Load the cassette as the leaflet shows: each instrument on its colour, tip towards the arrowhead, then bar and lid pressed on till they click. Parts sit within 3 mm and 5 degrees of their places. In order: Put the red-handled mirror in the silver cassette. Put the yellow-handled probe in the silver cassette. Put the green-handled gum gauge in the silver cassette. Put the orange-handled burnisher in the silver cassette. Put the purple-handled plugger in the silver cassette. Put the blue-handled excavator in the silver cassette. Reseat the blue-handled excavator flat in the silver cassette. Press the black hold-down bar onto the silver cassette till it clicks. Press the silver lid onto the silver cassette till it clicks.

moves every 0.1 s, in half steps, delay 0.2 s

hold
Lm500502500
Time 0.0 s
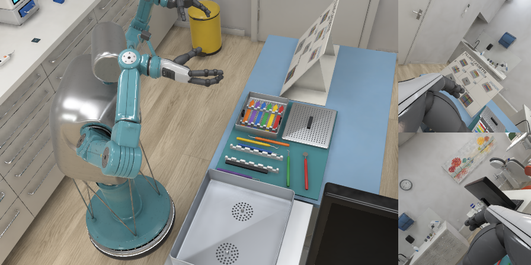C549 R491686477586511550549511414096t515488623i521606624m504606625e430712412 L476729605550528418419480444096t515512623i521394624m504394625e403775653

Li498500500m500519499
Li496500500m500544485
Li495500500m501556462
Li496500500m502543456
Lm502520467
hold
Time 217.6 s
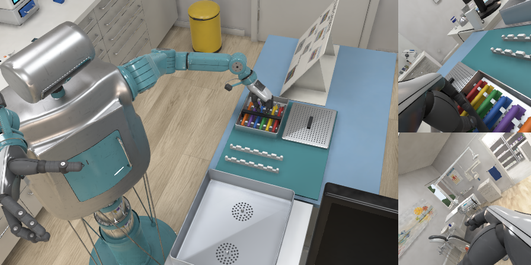C549 R434633333595510471470511405096t515488623i521606624m504606625e345666341 L537794529503600499412503547004t515467624i516440625m506456574e444740549

hold
hold
hold
L500506504
L498510504
L498510502
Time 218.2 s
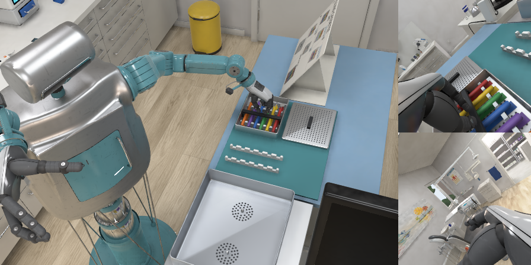C549 R434633333595510471470511405096t515488623i521606624m504606625e345666341 L537794529503600499406504535004t515467624i516440625m506456574e443741548

L500508500
L500512500t501500500
L500518500
L500524500
L500528502
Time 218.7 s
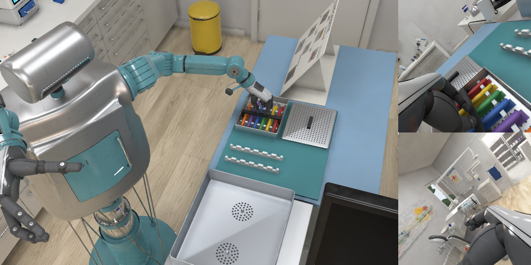C549 R434633333595510471470511405096t515488623i521606624m504606625e345666341 L537795529504600499406504535004t514467624i516440625m506456574e443742548

L500532502t501500501
L498536502
hold
L498538502500500502500
hold
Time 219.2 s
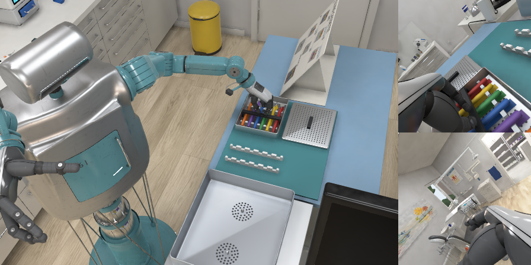C549 R433633332595510471470511405096t515488623i521606624m504606625e345666341 L537795529504600499406504535004t515467624i516440625m506456574e443742548

Lt502500501
hold
hold
L498528502
L498518502
L498510502
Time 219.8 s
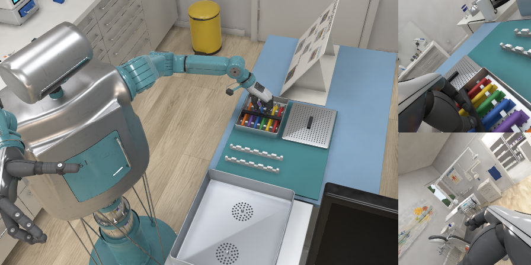C549 R433633332595510471470511405096t515488623i521606624m504606625e345666341 L537795529503600499406503535004t514467624i516440625m506456574e444742548

L498502502
L498496500
L500492500t502501500
L500492500t500500499
Lt499500499
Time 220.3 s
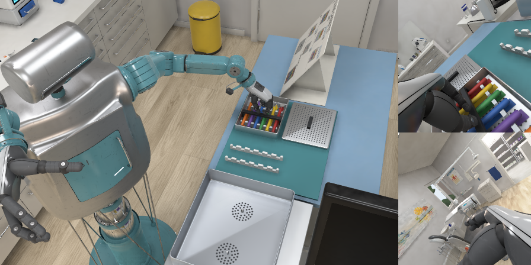C549 R434633333595510471470511405096t515488623i521606624m504606625e345666341 L537795529502600499406503535004t516467625i516440625m506456574e443741548

hold
hold
L500500500500518500500t499503500i499496500
L500500500500538500500t499504500
L500500500502552500500
L502500500502558500500t500502500i500498500
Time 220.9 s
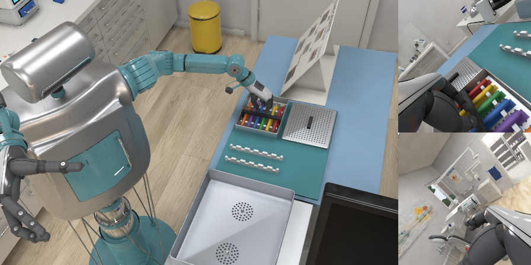C549 R434633333595510471470511405096t515488623i521606624m504606625e345666341 L537794529503600499408503540005t515467624i516439625m506456574e443740549

L502500500502564502500
L500500500500568502500
L500500498500568500500
L500500498502568500500
L502500500502568500500
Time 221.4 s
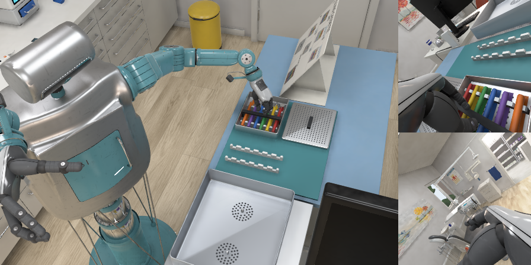C549 R434633333595510471470511405096t515488623i521606624m504606625e345666341 L537794529501600498443502582009t515471624i515436625m506456574e455737548

L502500500500566500500
L500500500500560500500
L500500498502554500500
L500500500502544502500
L500500500502538502500
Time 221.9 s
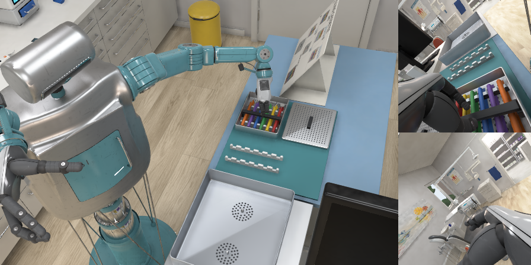C549 R434633333595510471470511405096t515488623i521606624m504606625e345666341 L537794529501600497500503600010t515471624i515436625m506456574e473732543

L500500500500532500500
L500502500500526500500
L500510500500514500500
L500516500
L502518500
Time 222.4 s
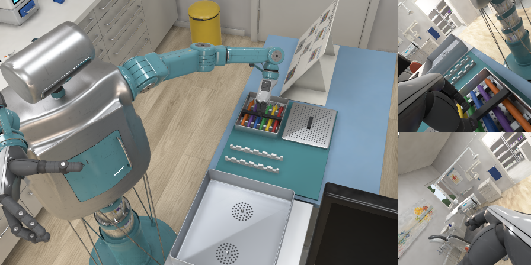C549 R434633333595510471470511405096t515488623i521606624m504606625e345666341 L537794529500600498534502594010t515471624i515436625m506456574e483729537

L502518500
L500512500
L500506500
L500504500
L500502500
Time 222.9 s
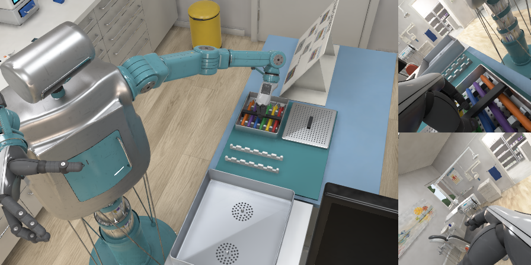C549 R434633333595510471470511405096t515488623i521606624m504606625e345666341 L537798529500600498535502594010t515471624i515436625m506456574e485730534

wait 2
Lt500495500i500504500
hold
Li500504500
Lt500496500i501505500
Lt500501500i501505500
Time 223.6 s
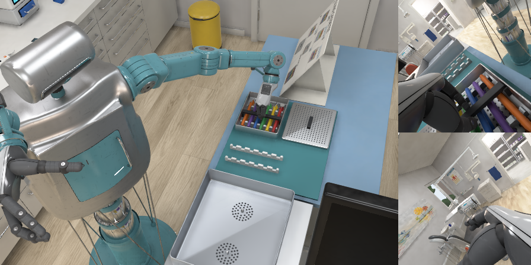C549 R434633333595510471470511405096t515488623i521606624m504606625e345666341 L537798529500600498535502594005t515468624i515438625m506456574e485730534

Lt501495498i501505498
Lt501485495i502514494m500500497
Lt503476491i504522490
L500498500t503475490i504523489m500500497
L500496500m500500497
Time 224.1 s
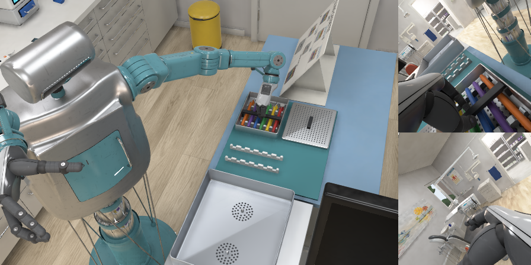C549 R434633333595510471470511405096t515488623i521606624m504606625e345666341 L537799529500600498535502594002t515465624i516442625m506456573e485731534

L500496500m500500497
L500494500i503523489m500500497
Lm500500497
L500494500
Li504523490m500500497
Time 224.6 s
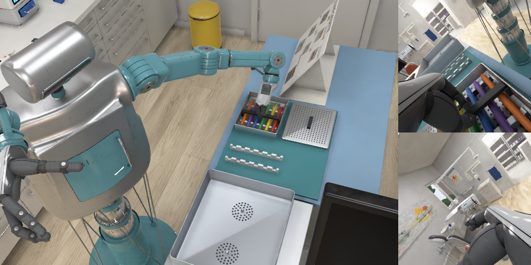C549 R434633333595510471470511405096t515488623i521606624m504606625e345666341 L537798529500600498535502594001t516465624i517442625m506456568e485730534

hold
Lm500500497
L500498500
L500500500
L500502500t501488496i502512496
Lt500501500i500501500m500500501
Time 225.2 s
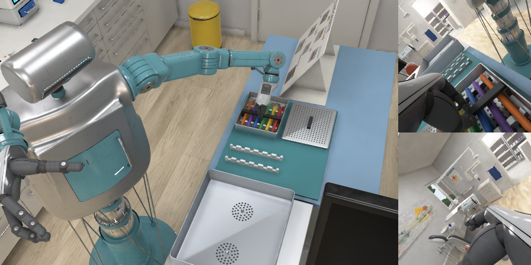C549 R434633333595510471470511405096t515488623i521606624m504606625e345666341 L537798529500600498535502594001t515465624i516442625m507456564e485730534

Li500499500
Lt500502500i500499500
Lt500501500i500498500
Lt500502500
hold
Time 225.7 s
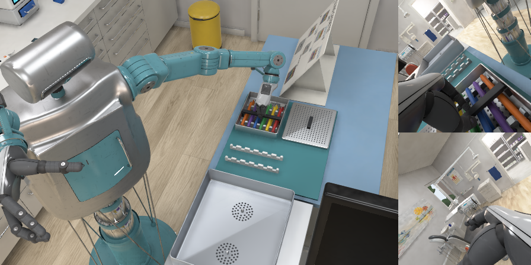C549 R434633333595510471470511405096t515488623i521606624m504606625e345666341 L537798529500600498535502594005t515467624i516439626m507456565e485730534

Lm500500501
L500498500t500501500i499499500m500500502
L500492500m500502504
L500484500i500499500m500500507
L498478500i500499500
L500478500500492500500m500499504
L500486500500474500500m500500502
